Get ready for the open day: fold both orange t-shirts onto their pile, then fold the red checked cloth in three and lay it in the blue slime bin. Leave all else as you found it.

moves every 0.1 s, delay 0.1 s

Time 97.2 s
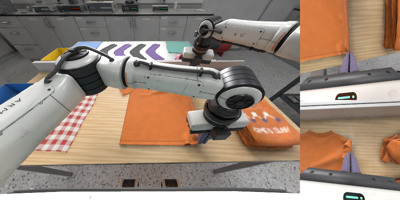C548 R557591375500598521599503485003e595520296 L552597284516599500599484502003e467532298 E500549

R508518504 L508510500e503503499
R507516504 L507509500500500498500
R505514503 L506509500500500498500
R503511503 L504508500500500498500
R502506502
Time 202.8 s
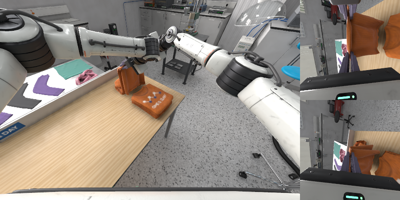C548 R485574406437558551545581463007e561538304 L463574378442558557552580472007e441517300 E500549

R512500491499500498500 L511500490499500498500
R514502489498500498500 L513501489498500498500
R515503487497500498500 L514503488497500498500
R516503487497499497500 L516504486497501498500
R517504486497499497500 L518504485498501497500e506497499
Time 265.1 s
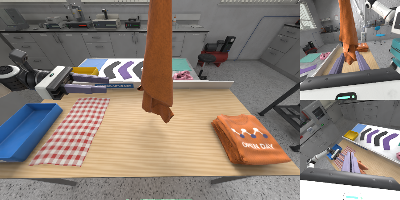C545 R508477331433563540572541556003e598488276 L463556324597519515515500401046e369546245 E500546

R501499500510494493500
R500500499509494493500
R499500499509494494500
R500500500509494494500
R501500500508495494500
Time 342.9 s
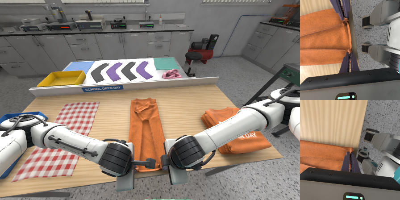C545 R520636276487599505511507401004e597550294 L485636272504600507512507401006e409570284 E500546

R501504498499500500505
hold
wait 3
R501498499 L499496500
R501492500 L499490501
R501487502499500499500 L500486502499500500505
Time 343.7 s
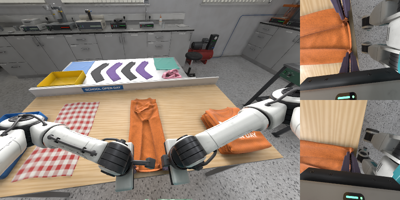C545 R520635275487599505511506401004e598549294 L485634272504600507512507401005e409569284 E500546

R500483503 L500483502
R500480503499500500500 L500479502
R500478504 L500477502
R500474505499500500500 L499474503499499500500
R499470505 L499470504
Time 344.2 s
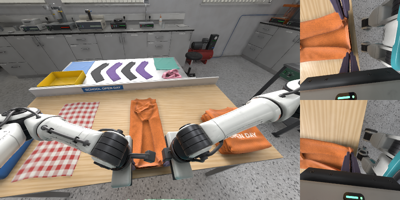C545 R520624277487599503511505401004e599543294 L484623273504600506512506401004e409565287 E500546

R499467506499500499500 L499467506499500500500
R499465507e502475499 L500464507e501477509
R499464507499500500500e503474497 L500463507499500500500e499465510
R499464507499500500500 L499464507e498463508
R499465508499500500500 L499466508498500500500
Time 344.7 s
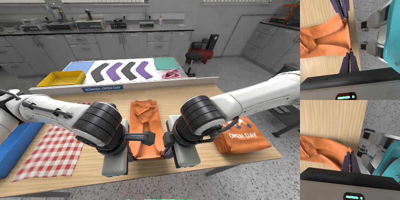C545 R519604281488599502511503401004e601530294 L484604277505600505512504401004e409552291 E500546

R499468508498500500500 L499468508
R499472507 L500471507498500500500e498477502
R499475506499500499500 L500475506e497472501
R500478506499500499500e496491500 L499478506499500500500e497477499
R499480506499500500500e500489498 L499480506499500500500
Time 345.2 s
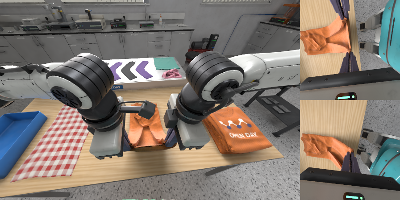C545 R519587285488599500511501401004e602522292 L484587280505600502512501401004e408537293 E500546

R499484505 L500484505
R500486505499500500500 L500486504499500500500
R500492503 L499492502
hold
hold
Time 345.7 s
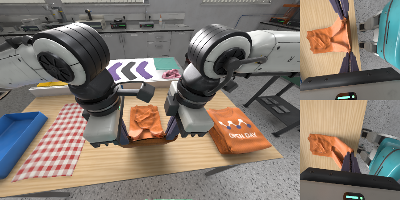C545 R519580287488599498511499401004e602518291 L483580282505600500512500401004e408531292 E500546

hold
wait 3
R500502505 L500502506
R499504510499499500500 L500504511499500500500
R499505513 L499505514
R499505515 L499506515
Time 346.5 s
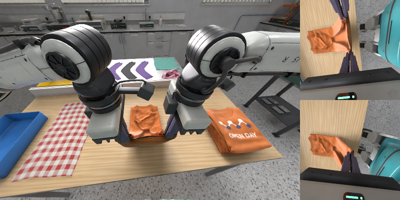C545 R518581289488599497512499401004e601519291 L483581285505600500512499401004e407532292 E500546

R498505516500500500500 L499506515500500500500
R498505516 L499506516499500499500
R498506517499500500500 L498506518
R498506518 L498507519499500500500
R498506520 L499507519
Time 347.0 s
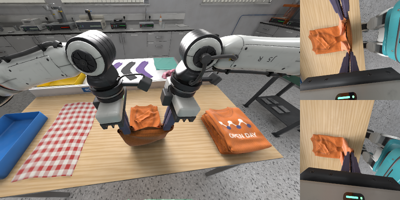C545 R517584298488599495512497401004e600522293 L482584294506600498512497401004e406536291 E500546

R498507521499499500500 L499507520499500500500
R498508521498499500500 L498507522499500500500
R498508522498500500500 L497508523498500500500
R497508524 L497508524498501499500
R497509526499500500500 L498509526499500499500
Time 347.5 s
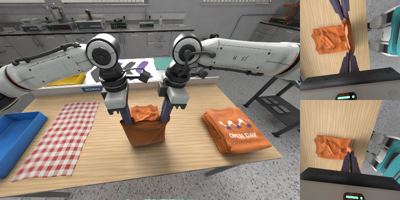C545 R516588309489599492513494401004e596525295 L481588305506600494512493401004e406539292 E500546

R497511529499500500500 L497511528499500500500
R497513531499500500500 L497513531499500500500
R496515533 L497515533
R496516535500500500500e480506507 L496517534500500500500e510502504
R496518535500500500500 L496518535
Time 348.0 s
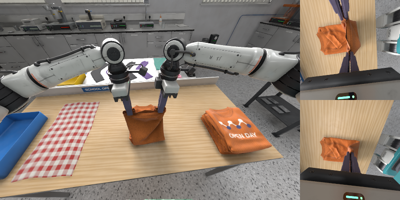C545 R514595326489599489513491401004e588530299 L479595322506599491511490401004e410542293 E500546

R496521534500500500500 L497520535500500500500
R496523531 L497523532
R497524529 L497525529
R497526526 L497526526
R497527524 L498526523
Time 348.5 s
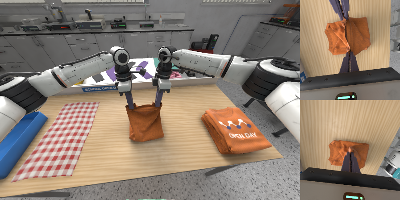C545 R512607344489599488513489401004e575536302 L477607340506599489511489401004e418545296 E500546

R497527521 L499527520
R498527518 L499527518
R499526516 L498526515
R498524515 L499524514
R498523513 L499523513
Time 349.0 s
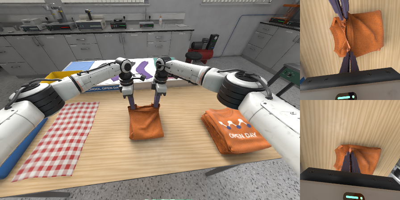C545 R510622354489599488513489401004e562544303 L476622350506599490511489401004e426551298 E500546

R498520511 L499520511
R499512507 L499511506
L500503502
hold
L500500500
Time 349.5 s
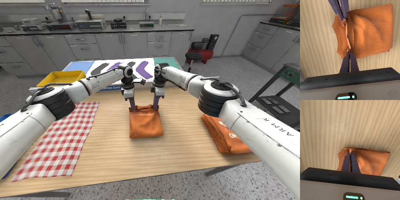C545 R510630359489599488513490401004e550549301 L475630355506599490511490401004e432554298 E500546

R500500500500500500517 L500500500500500500516
hold
hold
hold
hold
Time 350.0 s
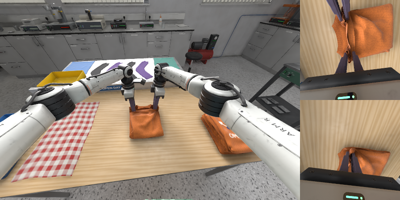C545 R510630359489599489513490401020e550549301 L475630355506599490511490401020e432554298 E500546

hold
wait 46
R500500501 L500500501
R500500505503500500500 L499501505503500500500
R500500509506501501500 L498500509506499500500
R501500511507501501500 L498501510508499501500e490497499
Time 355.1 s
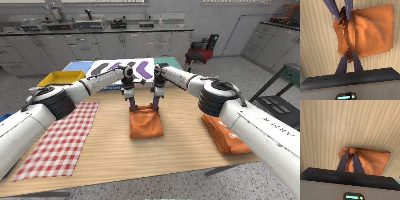C545 R509630360489599490513492401021e551549301 L475630356506599492511491401020e431554298 E500546

R500501512507501501500 L499501511508499501500
R499502512508501501500 L498501511507500501500
R499502512508501501500 L498502511507500500500
R499501512507501501500 L499502511507500500500
R499500511506501501500 L499501511507499501500
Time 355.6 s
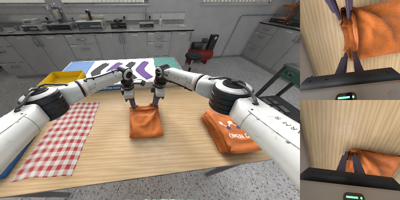C545 R509631366487599505511506401021e559549302 L474631362505600506512506401020e427554297 E500546

R499498509505501501500 L499498510506499501500
R499495507505501500500 L499494508505500500500
R499490505 L499489505
R500486503 L500486502
R500483500 L501484501
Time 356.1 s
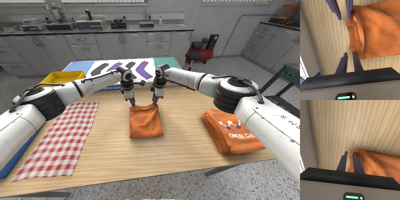C545 R509629371487598514510515402021e562547302 L473629367504599516512516402020e425553297 E500546

R500483499 L500483500
R500489499 L500489499
hold
hold
hold
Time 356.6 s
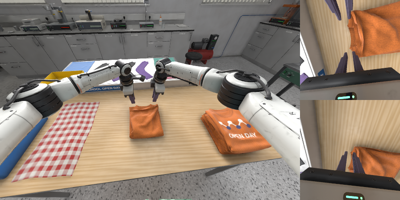C545 R509622371487598514510515402021e563544303 L474622367504599516512516402020e424551297 E500546

R501499500500496499540 L497497494499496500540
R501497499499492497540 L495495489498492499540
R501495499499490496540 L494494487498490498540
R501495499499489496540 L494495485498490498540e486496497
R503495499499489495540 L494494484497489499540
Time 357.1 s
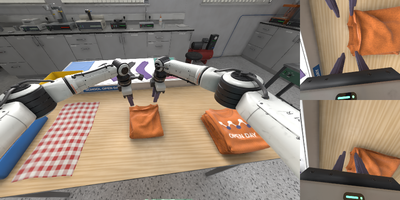C545 R509620371489599511522513403046e561543303 L472620362504599514525513404052e420550296 E500546

R502495499499488495540 L494493484497488499540
R502495499499487494540 L494494482497487498534
R501495498499486494529 L495494481497487498500
R500495497499486494500 L497494480496487498500
R500495497498486494500 L498495479496486498500
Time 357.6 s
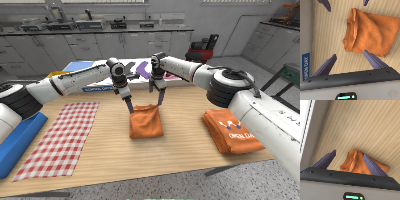C545 R510618370497600508547508412113e554542302 L469616352504599510547507412113e412549293 E500546

R498496497498485493500 L501496478496485498500
R496497496499485494500 L503496477496485498500
R495498495499484496500 L507497476498484498500
R495499494499483498500 L510498475500483498500
R492500493500483499500 L513500474500483499500e496500498
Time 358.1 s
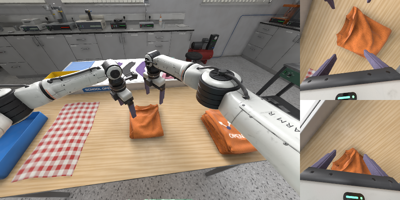C545 R508616367505600505571500430113e545541301 L471614339506600507571501430113e407550290 E500546

R491501493500482500500 L515501475500482499500
R490502493499482501500 L518502476501482499500
R489503492499483501500 L520504476501482499500
R489505492499483501500 L520505477501482499500
R490506493499482501500 L519506479501483499500
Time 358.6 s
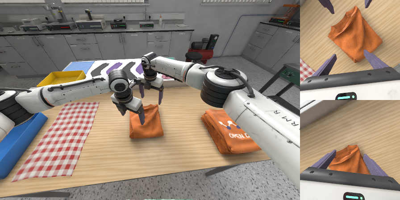C545 R503617363503600506591500458113e549540302 L480615326504599512591501459113e407552290 E500546

R490507493499483500500 L518507482501484499500
R491508493499485500500 L517508485500485499500
R492509495499490500500 L514510488500489500500
R493509496500494501500 L512510490500494500500
R494509496500495501500 L509510493500496500500
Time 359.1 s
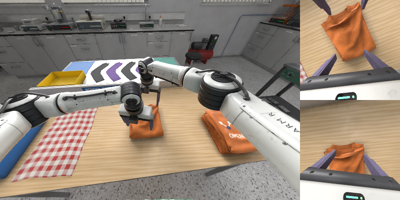C545 R498621360501600505599500483113e547542301 L490620317502599514599501484113e414557293 E500546

R496509497500496500500 L507510495500496500500
R496510498500496500500 L506511497500496500500
R498510499500496500500 L505511499500496499500
R498509499500497500500 L504510500500496499500
R498509499500497500500 L503510500500497500500
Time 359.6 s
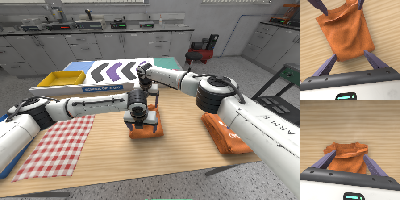C545 R496626358500600505600500492113e546545301 L493626315501599514600500492113e418561293 E500546

R498509499500497500500 L502510500500497500500
R499508499500497500500 L502509501500497500500
R499507499501497500500 L502508501500497500500
R499506500501497500500 L501507501500498500500
R500504500 L501504501500499500500
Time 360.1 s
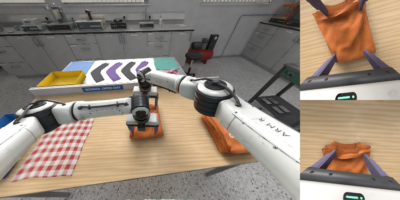C545 R495631358500600505600500498113e545548300 L494631316500599514600500498113e420564292 E500546

hold
L500500500
L500500500500500500497
L500500500500500500496
L500500500500500500509
R500501500 L500501500
R500502500
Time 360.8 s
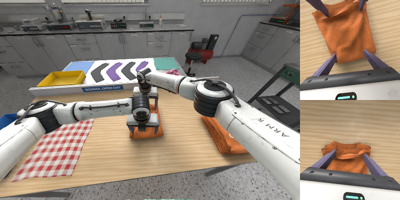C545 R495632358500600506600500498113e545548300 L494631316500599514600501498109e421564292 E500546

R499503500
R500503500 L500501500
R500503500
R500503500 L500501500
R500503500
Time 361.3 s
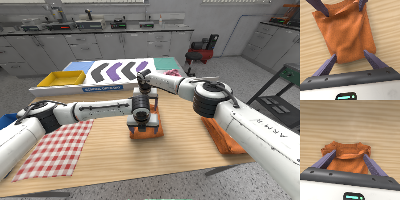C545 R495633358500600505600500498113e545549300 L494632316500599514600501498112e421564292 E500546

R500503501 L500501500
hold
hold
hold
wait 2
R500501500 L500502501
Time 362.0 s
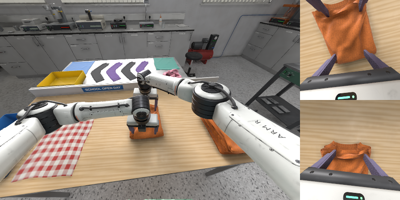C545 R495634358500600505600500498113e544550299 L494632316500599514600501498112e421564292 E500546

R500502500 L500503501
R500504500 L500504500
R500504500 L500504500
R500504500
R500505500
